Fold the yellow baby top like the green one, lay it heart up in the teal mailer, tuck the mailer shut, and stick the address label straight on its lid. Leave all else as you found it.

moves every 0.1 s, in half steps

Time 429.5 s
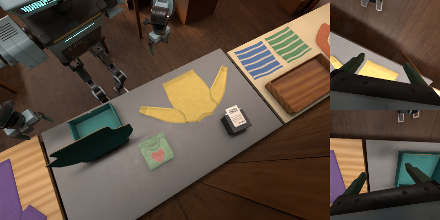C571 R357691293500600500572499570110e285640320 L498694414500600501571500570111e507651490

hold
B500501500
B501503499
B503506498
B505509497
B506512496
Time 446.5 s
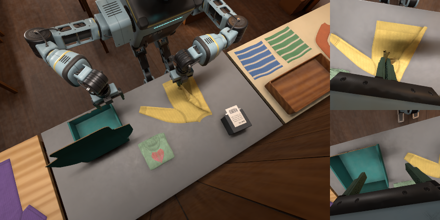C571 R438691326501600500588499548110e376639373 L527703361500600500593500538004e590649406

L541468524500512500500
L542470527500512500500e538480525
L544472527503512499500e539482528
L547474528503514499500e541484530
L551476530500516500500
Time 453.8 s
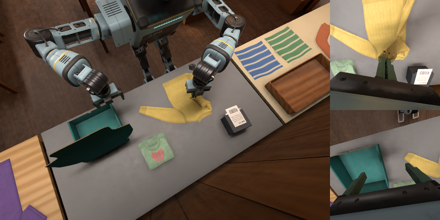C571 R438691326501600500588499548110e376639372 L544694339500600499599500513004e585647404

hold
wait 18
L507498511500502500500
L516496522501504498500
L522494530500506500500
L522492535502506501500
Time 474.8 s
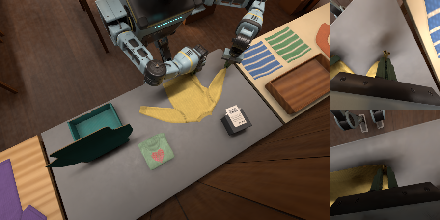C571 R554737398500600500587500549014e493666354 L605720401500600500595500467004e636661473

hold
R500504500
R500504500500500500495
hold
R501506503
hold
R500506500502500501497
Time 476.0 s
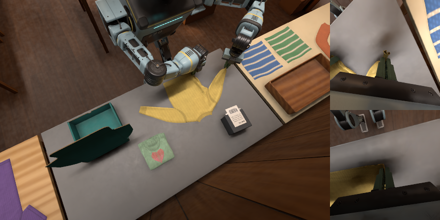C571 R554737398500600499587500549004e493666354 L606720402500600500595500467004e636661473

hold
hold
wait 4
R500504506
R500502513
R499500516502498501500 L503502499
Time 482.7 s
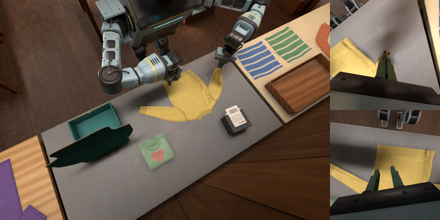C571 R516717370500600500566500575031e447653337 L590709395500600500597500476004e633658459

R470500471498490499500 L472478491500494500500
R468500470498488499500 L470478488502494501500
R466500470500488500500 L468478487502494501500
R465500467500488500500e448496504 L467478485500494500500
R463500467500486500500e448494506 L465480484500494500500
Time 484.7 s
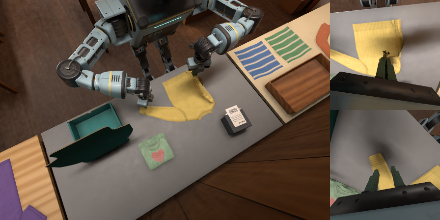C571 R478724337500600500522500598034e402657347 L547699372500600500598500521004e608649419

R477522482500490500500e482504509 L459518478499486502500
R480520483500492500500 L461520479499486502500
R484516486500494500500 L463522479500486500500
R490510492500496500500 L465524480500488500500
L466526480498488499500
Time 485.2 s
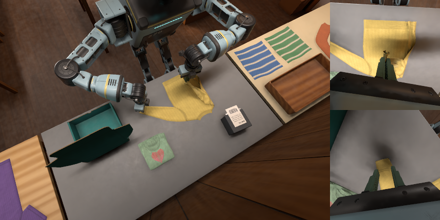C571 R473729333500600501515499599034e399658348 L536705367499600500595500533004e600652412

L468524483498490499500
L470522484499490502500
L473522485499490502500
L475522485500492500500
L477522488500492500500
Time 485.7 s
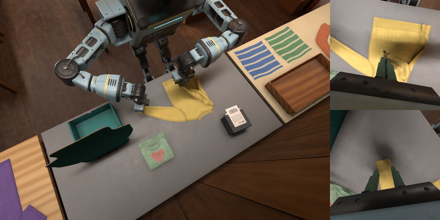C571 R473729333500600500515500599034e399658348 L529711362499600500591501541004e592656407

L478520489500492500500e477504488
L480518489500494500500
L484516491500494500500
L491512495
hold
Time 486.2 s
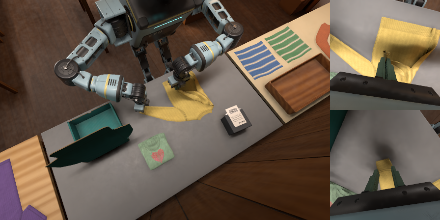C571 R473729333500600500515500599034e399658348 L524716360500600500589500546004e587658404

hold
hold
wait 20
L497504495
L493510489500498500500
L488514485
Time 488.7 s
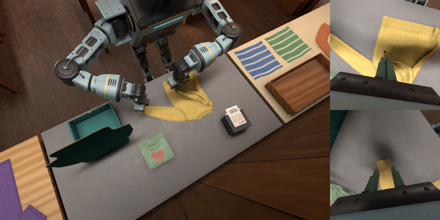C571 R473729333500600500515500599034e399658348 L523717358500600500588500547004e586658404

L487516483498498499500
L487516483498496499500
L487516483
L488514485500498500500
L491512489500498500500
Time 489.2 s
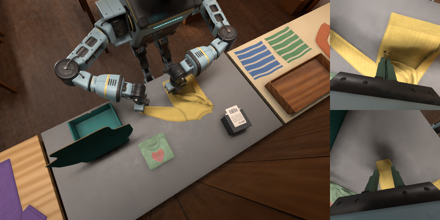C571 R473729333500600500515500599034e399658348 L520721354500600500587500548004e581661402

hold
L499502497
hold
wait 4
L504500508
L505500516
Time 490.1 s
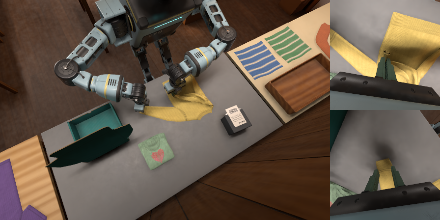C571 R473729333500600500515500599034e399658348 L519722354500600500587500549004e581661402

L507500523
L508500526
L510500527
L510500528
L511500531503500499500e520492509
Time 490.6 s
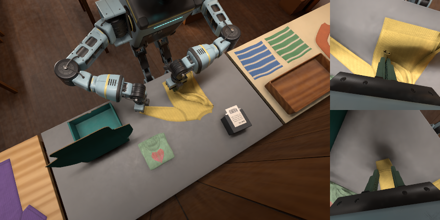C571 R473729333500600500515500599034e399658348 L522721361500600499587500549004e586661404

L512500534
L512502534
L513506536
L513510536500502500500
L513514536500504500500
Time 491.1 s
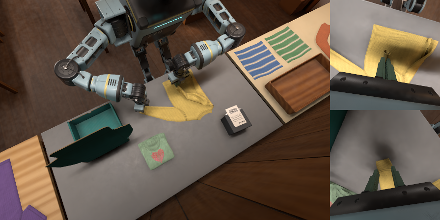C571 R473729333500600500515500599034e399658348 L525723370500600500588500548004e593661407

L514516534
L514518534502502501500
L515518532502502501500
L516518528500502500500
L516518527500504500500
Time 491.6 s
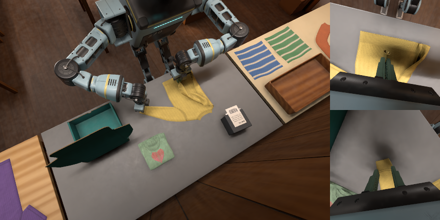C571 R473729333500600500515500599034e399658348 L529727379500600500589500546004e599664411

L515520526
L513520523500504500500e517504512
L514520521
L513518517500502500500
L511518516502504501500
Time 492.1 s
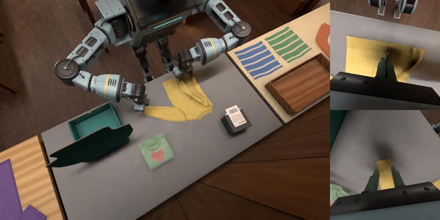C571 R473729333500600500515500599034e399658348 L533733385500600500590500543004e603666414

L510516514
L509516511500502500500
hold
L501502503
hold
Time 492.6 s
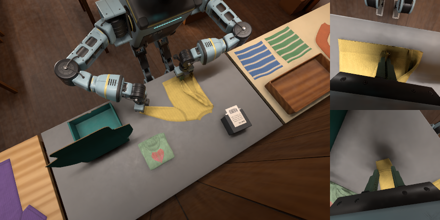C571 R473729333500600500515500599034e399658348 L535736387500600500591500541004e605667416

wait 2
L502502501
L501504503
L500506506
L500506506
L501504504
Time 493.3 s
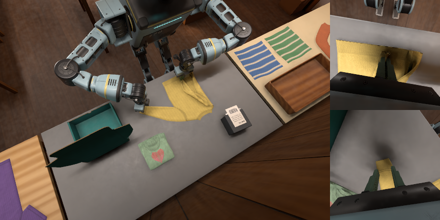C571 R473729333500600500515500599034e399658348 L535737388500600500591500541004e605668416

L501504504497500501510
L501502504497500501507
L501502503500500500500
L500500500
hold
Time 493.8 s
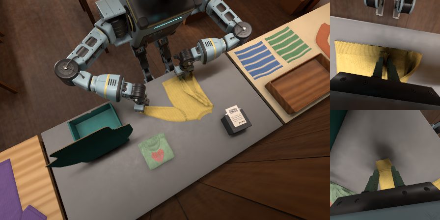C571 R473729333500600500515500599034e399658348 L535737389500600500591500541011e606668417

hold
L500500500500500500507
hold
hold
hold
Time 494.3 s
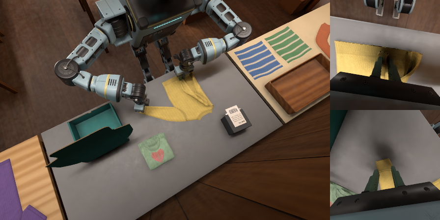C571 R473729333500600500515500599034e399658348 L535737389500600500591500541018e606668417

L500500500500500500506
hold
L500500500500500500507
hold
hold
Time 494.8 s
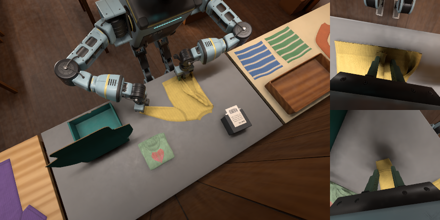C571 R473729333500600500515500599034e399658348 L535737389500600500591500541031e606668417

L500490500
L501480503
L505474504500498500500
L508474507
L511476510500496500500
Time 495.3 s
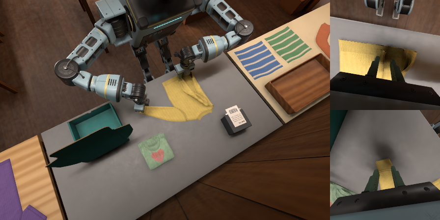C571 R473729333500600500515500599034e399658348 L536732390500600500591500542031e607666418

L516478514500496500500
L523482518500496500500e523482520
L530486523500496500497
L535488527500494500500
L535492527
